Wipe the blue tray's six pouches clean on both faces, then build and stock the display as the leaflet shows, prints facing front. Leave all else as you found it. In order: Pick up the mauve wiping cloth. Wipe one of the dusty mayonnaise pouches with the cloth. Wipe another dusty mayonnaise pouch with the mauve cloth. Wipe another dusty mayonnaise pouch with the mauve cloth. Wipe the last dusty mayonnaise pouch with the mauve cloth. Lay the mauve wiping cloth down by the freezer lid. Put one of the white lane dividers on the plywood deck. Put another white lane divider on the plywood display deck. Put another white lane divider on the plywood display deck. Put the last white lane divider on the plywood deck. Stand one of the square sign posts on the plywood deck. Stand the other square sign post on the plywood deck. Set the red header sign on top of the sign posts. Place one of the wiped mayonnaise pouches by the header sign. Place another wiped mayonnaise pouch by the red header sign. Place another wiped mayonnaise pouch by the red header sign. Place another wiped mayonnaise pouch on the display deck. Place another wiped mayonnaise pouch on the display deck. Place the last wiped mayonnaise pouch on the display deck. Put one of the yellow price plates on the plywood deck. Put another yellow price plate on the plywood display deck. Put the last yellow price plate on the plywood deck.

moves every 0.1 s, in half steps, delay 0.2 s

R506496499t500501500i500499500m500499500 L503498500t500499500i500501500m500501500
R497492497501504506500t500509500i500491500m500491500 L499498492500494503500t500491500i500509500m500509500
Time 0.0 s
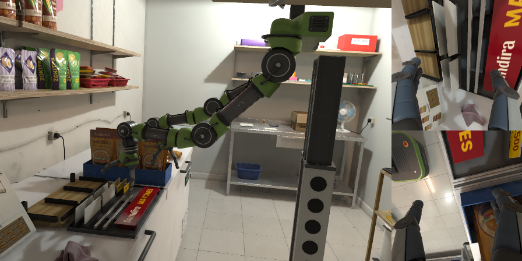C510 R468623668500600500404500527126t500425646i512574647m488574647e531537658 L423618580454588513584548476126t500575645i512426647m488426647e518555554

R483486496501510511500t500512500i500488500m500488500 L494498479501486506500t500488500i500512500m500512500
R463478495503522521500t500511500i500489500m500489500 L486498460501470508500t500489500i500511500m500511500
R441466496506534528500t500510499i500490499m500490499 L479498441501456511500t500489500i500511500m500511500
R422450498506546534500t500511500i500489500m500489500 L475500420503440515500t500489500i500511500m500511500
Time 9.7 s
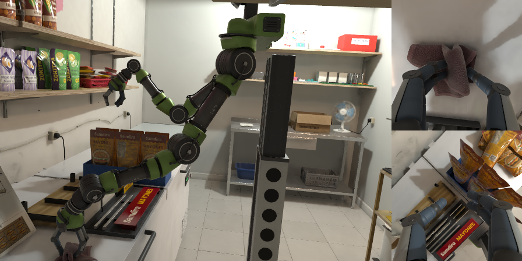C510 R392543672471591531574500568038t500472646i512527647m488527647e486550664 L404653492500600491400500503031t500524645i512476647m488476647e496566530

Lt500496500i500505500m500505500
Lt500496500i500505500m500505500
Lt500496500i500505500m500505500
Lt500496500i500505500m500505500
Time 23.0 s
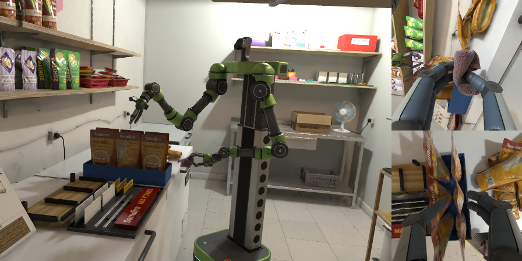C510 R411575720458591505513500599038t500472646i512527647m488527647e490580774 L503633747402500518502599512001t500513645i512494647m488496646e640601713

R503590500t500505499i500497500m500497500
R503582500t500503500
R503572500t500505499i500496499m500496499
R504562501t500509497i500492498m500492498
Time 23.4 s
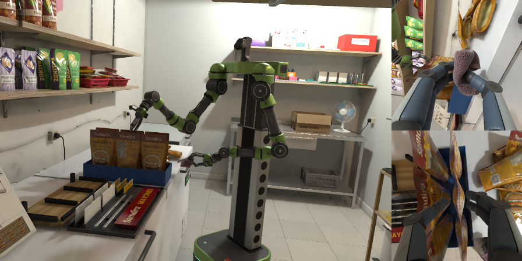C510 R412589720458591505513500599031t500476645i512524646m488524646e495586778 L503633747402500518502599512001t500513645i512494647m488496646e640601713

R503554503t500499500i500499500m500499500
R502546501t500497501
R502532501
hold
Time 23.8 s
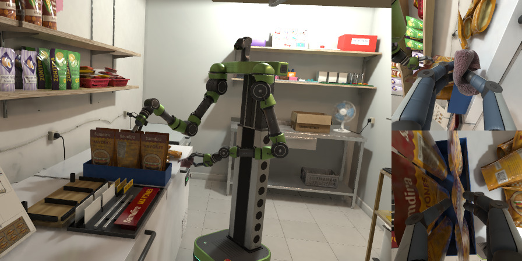C510 R412599719458591505513500599026t500478645i512521646m488521646e498589780 L503633747402500518502599512001t500513645i512494647m488496646e640601713

hold
Rt500504500i500497500m500497500
Rt500505500i500496500m500496500
Rt500505500i500496500m500496500
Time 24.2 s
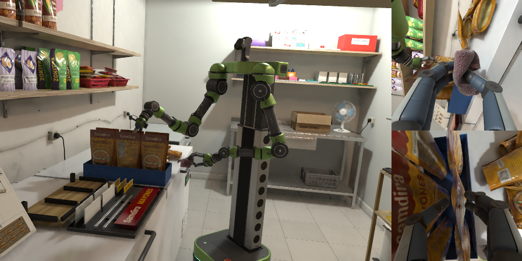C510 R412601719458591505513500599028t500477645i512522646m488522646e499590781 L503633747402500518502599512001t500513645i512494647m488496646e640601713

Rt500505500i500496500m500496500
Rt500505500i500496500m500496500
Rt500505500i500496500m500496500
Rt500505500i500496500m500496500
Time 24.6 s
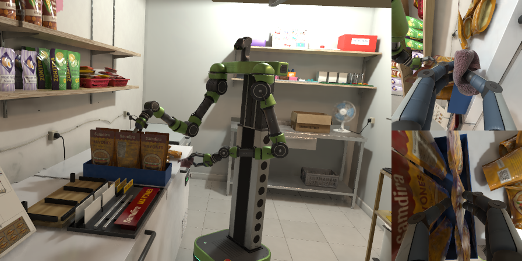C510 R412601719458591505513500599017t500483645i512517646m488517646e499590781 L503633747402500518502599512001t500513645i512494647m488496646e640601713

Rt500505500i500496500m500496500
Rt500505500i500496500m500496500
Rt500505500i500496500m500495500
Rt500506500i500495500m500495500
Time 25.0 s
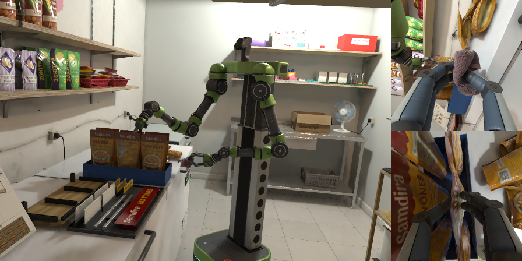C510 R412601719458591505513500599008t500488646i512513646m488513647e499590781 L503633747402500518502599512001t500513645i512494647m488496646e640601713

Rt500506500i500495500m500495500
Rt500507500i500495500m500494500
Rt500508499i500494500m500494500
Ri500493499m500493499
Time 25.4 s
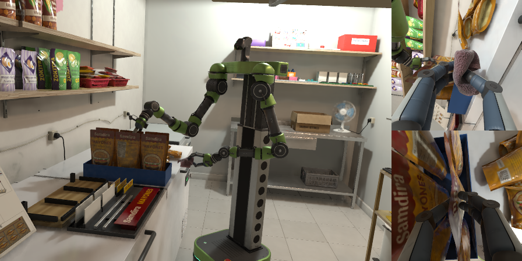C510 R412601719458591505513500599000t500493647i512510647m488510648e499590781 L503633747402500518502599512001t500513645i512494647m488496646e640601713

Rt500503498i500492499m500492499
Ri500492499m500496499
Rt500509496i500494497m500494497
Rt500517493i500491495m500490495
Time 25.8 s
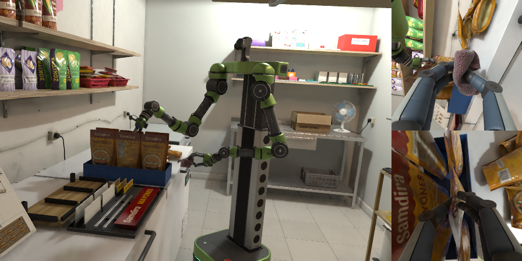C510 R412601719458591505513500599000t500492648i512506648m488507648e499590781 L503633747402500518502599512001t500513645i512494647m488496646e640601713

Rt500523489i500487493m500485493
Rt500523488i500485493m500483492
hold
hold
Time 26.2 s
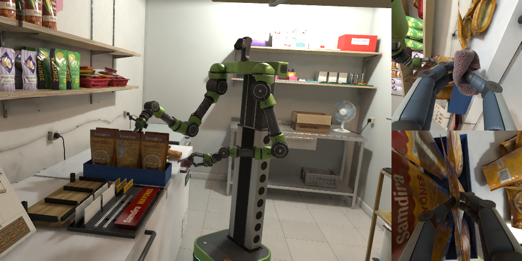C510 R412601719458591505513500599000t500494647i512506647m488508648e499590781 L503633747402500518502599512001t500513645i512494647m488496646e640601713

hold
Ri500486493
R503498500
hold
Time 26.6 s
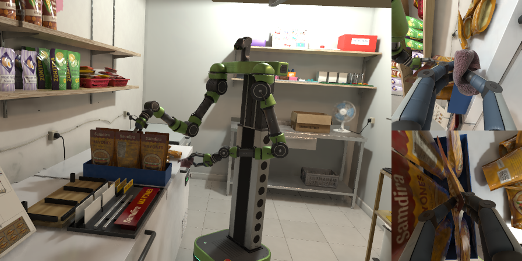C510 R412601719458590505513500599000t500494647i512506647m488509648e499590781 L503633747402500518502599512001t500513645i512494647m488496646e640601713

R501498498
hold
hold
hold
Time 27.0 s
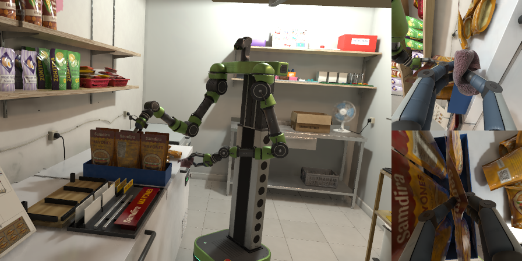C510 R412601719458591505513500599000t500494647i512506647m488509648e498590781 L503633747402500518502599512001t500513645i512494647m488496646e640601713

hold
hold
R503488503 L498500496507502501500
R503472503 L493502489517506501500
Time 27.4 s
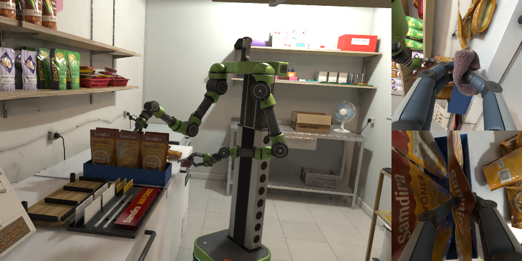C510 R412601719458591505513500599000t500495646i512509648m488510649e498590781 L503633747402500518502599512001t500513645i512494647m488496646e640601713

R502446501 L487504479528510500500
R502420501 L483504470537512502500
R502386507 L483504468542512503500
R507358516 L483500468545514506500
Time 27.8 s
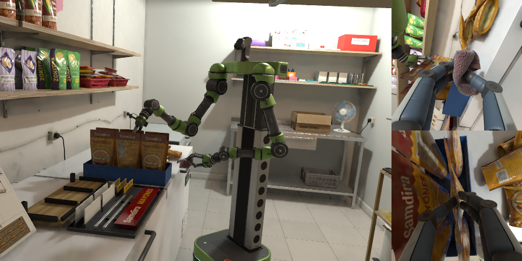C510 R411596719458591506512500599000t500495647i512509648m488510649e497588779 L501634744402498522504597525001t500513645i512495647m488496646e640602719

R510360532 L481500469545514506500
R512382546 L480500468545514506500
R518424559 L480500468545514506500
R526460568 L480500468542514506500
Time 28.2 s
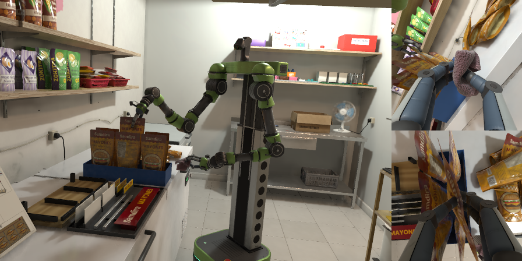C510 R412575723458590505512500599000t500495647i512509648m488510649e490582776 L498635738405490528505588548001t500513645i512495647m488495647e633604727

R542482571 L483500473537512505500
R558490571 L488500480529510503500
R577490561 L495498488519506502500
R593494551500498500500
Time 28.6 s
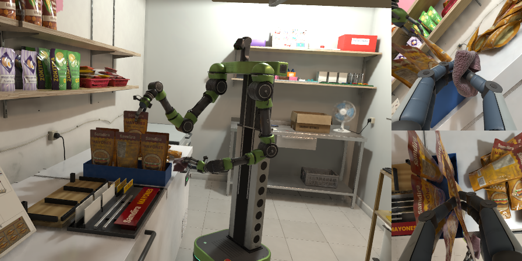C510 R417571734458591505512500599000t500495647i512509648m488510649e491585781 L494635734407481531507575566001t500513645i512495647m488495647e624606729

R609506535501490498500
R622520522501480498500
R628540517501470498500
R629552516500462500500
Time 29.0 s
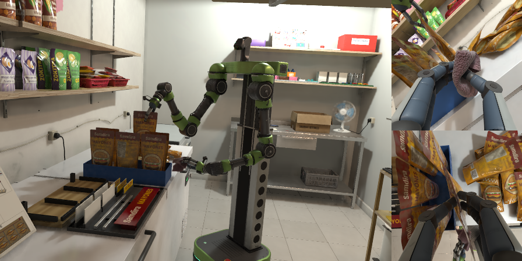C510 R434572741458591503508500600000t500495647i512509648m488510649e500592785 L494635733408479532507573568001t500513645i512495647m488495647e622607729

R624560522500454500500
R615560527500450500500
R601556534498450499500
R586552537500450497500i500481491
